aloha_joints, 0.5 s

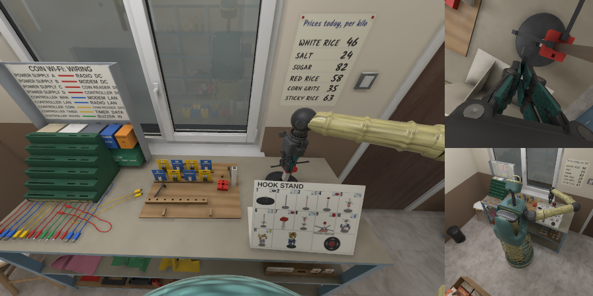R joints 108 59 70 116 -84 -82 43, 660 -283 248, 1 1 -100, 20 -98 0, 7. Torso joints 656. Base. Camera 136 0 771, 78 1 -63, 1 -100 0
[1.886, 1.036, 1.226, 2.027, -1.462, -1.429, 0.750, 0.07, 0.656, 0.000, 0.000, 0.000]

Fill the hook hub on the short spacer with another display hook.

[1.863, 1.093, 1.215, 1.983, -1.493, -1.429, 0.655, 0.00, 0.658, 0.000, 0.000, 0.000]
